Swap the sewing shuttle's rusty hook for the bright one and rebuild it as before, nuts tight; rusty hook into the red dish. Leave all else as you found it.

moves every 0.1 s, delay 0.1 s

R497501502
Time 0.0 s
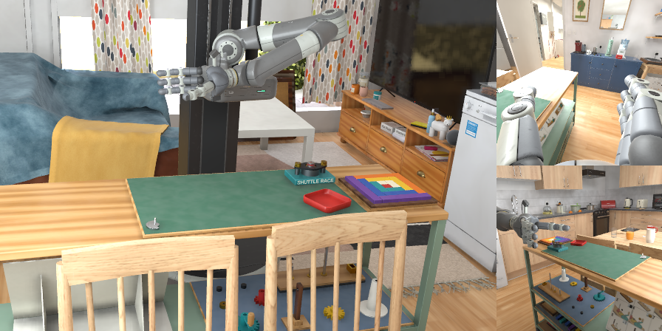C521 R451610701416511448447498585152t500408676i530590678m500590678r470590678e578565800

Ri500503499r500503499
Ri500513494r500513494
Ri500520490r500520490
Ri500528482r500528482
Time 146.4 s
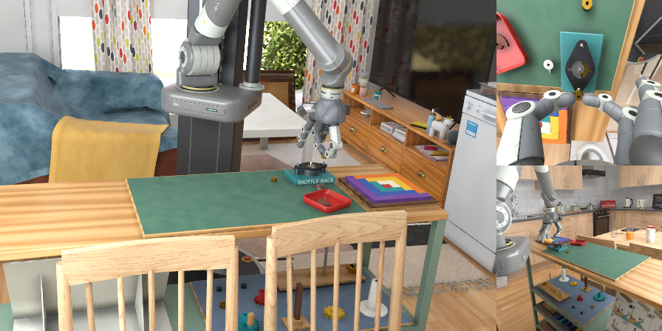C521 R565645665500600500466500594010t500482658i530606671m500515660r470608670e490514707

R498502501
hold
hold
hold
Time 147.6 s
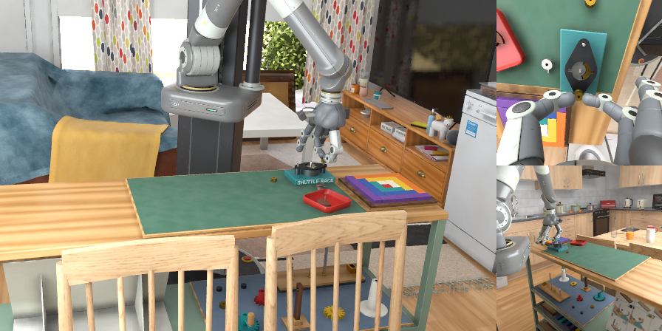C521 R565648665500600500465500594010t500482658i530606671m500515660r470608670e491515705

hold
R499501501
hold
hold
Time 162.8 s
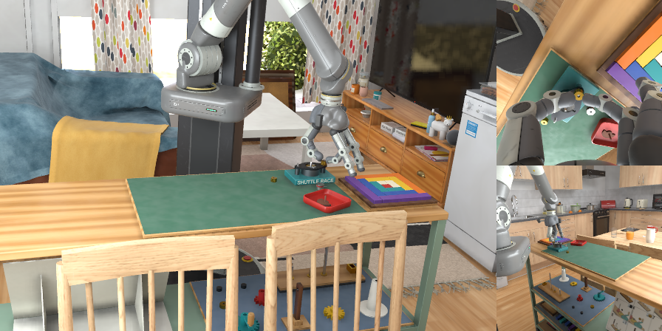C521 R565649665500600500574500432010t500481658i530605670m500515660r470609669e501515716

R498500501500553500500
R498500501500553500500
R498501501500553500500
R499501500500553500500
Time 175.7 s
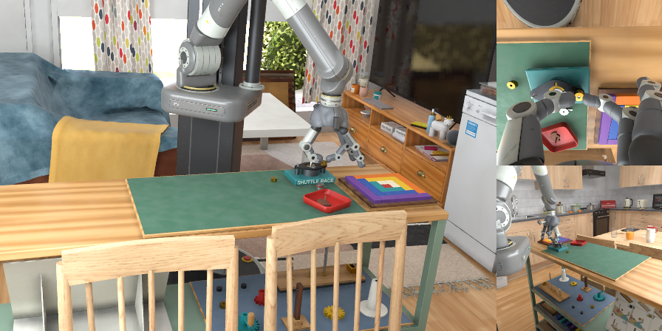C521 R566650666500600500597500524011t500482658i530607670m500516660r470607670e495515708

R498500500500550500500
R498501501501550500500e529514504
R498501501500550500500
R498501501500550500500
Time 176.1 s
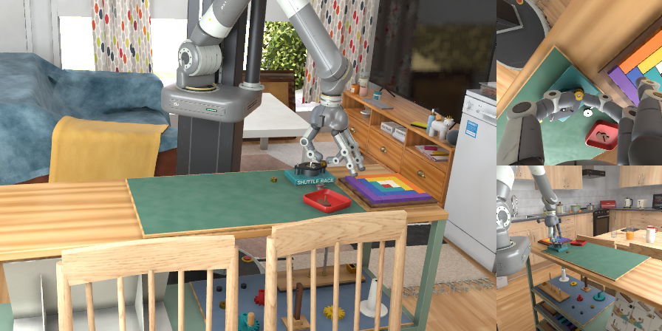C521 R566650665500600500586500449010t500482658i530606671m500515660r470605671e499515714

R498501501500550500500
R498501500500551500500
R498501500500550500500
R498501500500550500500
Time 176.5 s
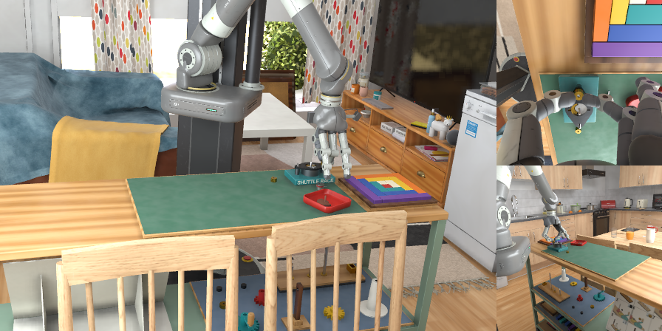C521 R565650665500600500515500401010t500482658i530606671m500515660r470605671e504515719

R498501500500550500500
R499500500499550500500
R499500501499550500500
R498501501500550500500
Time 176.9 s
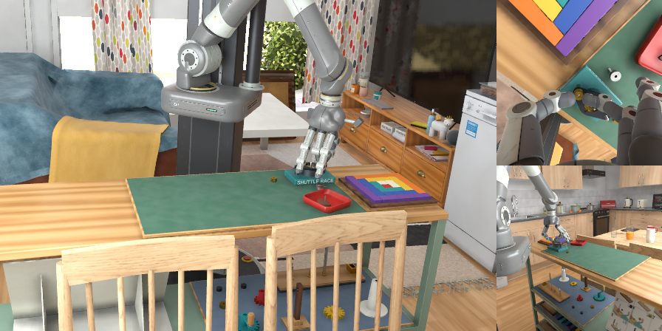C521 R565650665500600500442500419010t500481658i530606671m500515660r470605671e508515724

R498501501500550500500e532519509
R498501501500550500500
R499501501500547500500
R498500500499529500500
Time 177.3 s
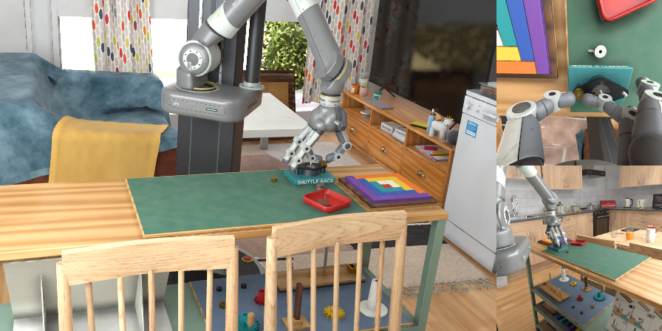C521 R565650665500600501404500473010t500481658i530606671m500515660r470605671e514517730

R498500500499509500500
hold
hold
Rt500501499m500498499
R498500500500496500500t500499500m500499500
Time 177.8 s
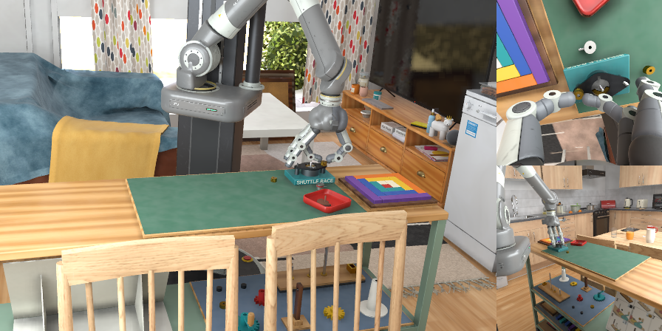C521 R565650665500600500400500499010t500482658i530606671m500515660r470605671e515518732

R498500500500479500500t500498500m500502500
R499500500500462500500t500498500
R499500499500454500500
R499500500500453500500i500509494m500502500r500509494
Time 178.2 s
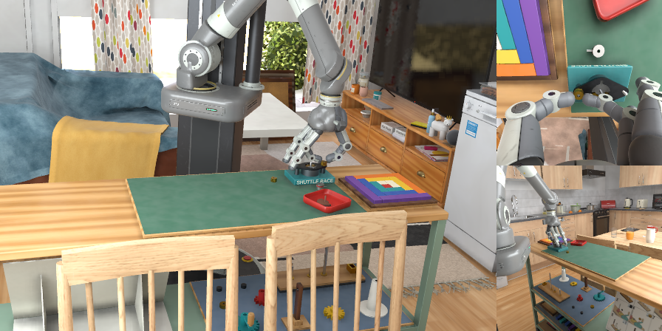C521 R565650665500600500405500468013t500480658i530606671m500516660r470605671e513517730

R499500500500454500500i500514491r500514491
R498500500500454500500i500515489r500515489
R498500500500453499500i500511491r500511492
R499500501500453499500i500507494r500505495
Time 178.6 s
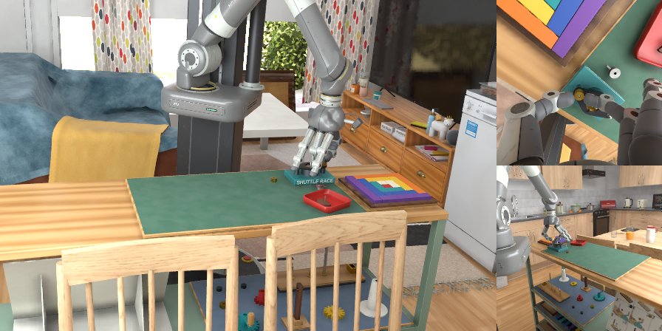C521 R565650665500600500450500414015t500480658i530617663m500518660r470619662e508515724

R499500501500454500500r500503497
R499501501500457500500t500505500m500496501r500505495
R499501500500473500500i500501499
R498500500500490500500t500505500m500495500
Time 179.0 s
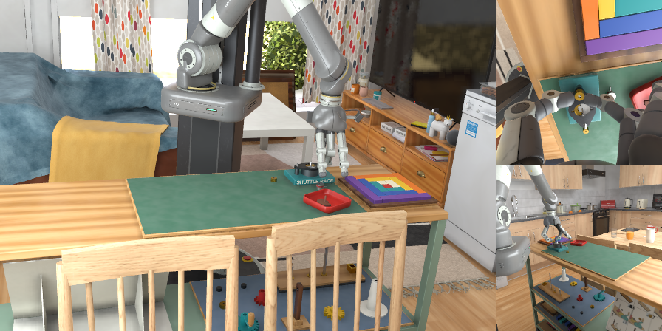C521 R565650665500600500518500402014t500480658i530624657m500517660r470618663e504515719

Rt500500499m500499500
R499501501500503500500t500501498i500499501m500496497r500505495
R498501501501521500500t500502498i500494505m500494497r500502498e525516499
R498501501501540500500i500493506r500500499
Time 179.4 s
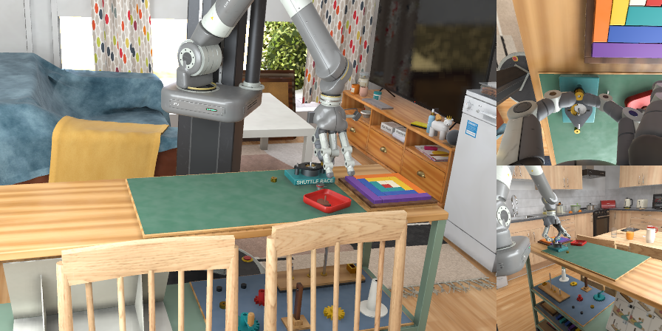C521 R565650665500600499526499403011t500482658i530624657m500516661r470619662e503515718

R499501502500548500500t500503498i500492506r500499501
R498501501500548500500t500504498i500492506m500494497r500498501
R498500501500536500500i500492506m500493497r500498502
R498500501499522500500t500505497i500492505m500492496r500496503
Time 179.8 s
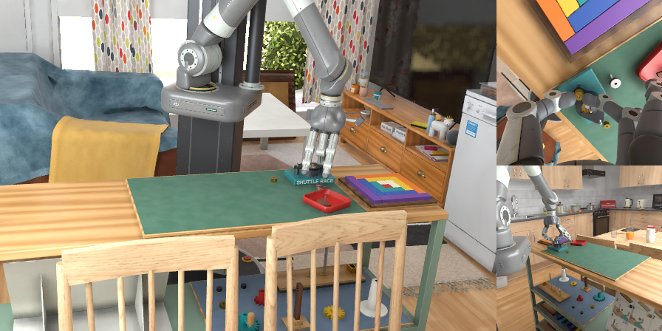C521 R565650665500600500460500409010t500482658i530616664m500515660r470615665e508515723

R498500501499511500500i500492505r500492505
R499500501500504500500i500492505r500494504
Ri500492505
Ri500492505r500495503
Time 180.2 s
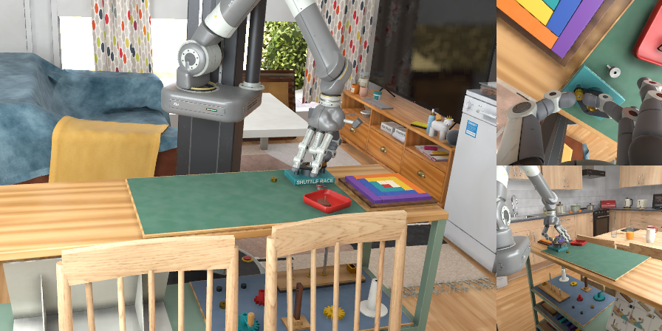C521 R565650665500600500441500420010t500482658i530606670m500515660r470608670e509516725

Ri500493504
hold
Rr500497502
hold
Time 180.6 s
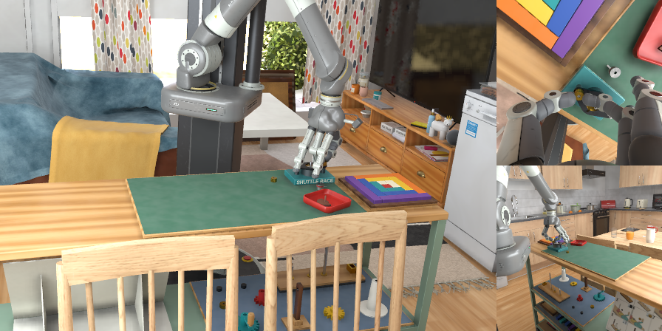C521 R565650665500600500441500419010t500482658i530599675m500515660r470604672e509516725

Rt500504498i500499500m500494497
Rt500501499i500499500m500498499r500500499
R498501500500496500500t500499500i500501500m500501500r500501499
R498501500500479500500t500498500m500502500
R498500500500461500500t500498500
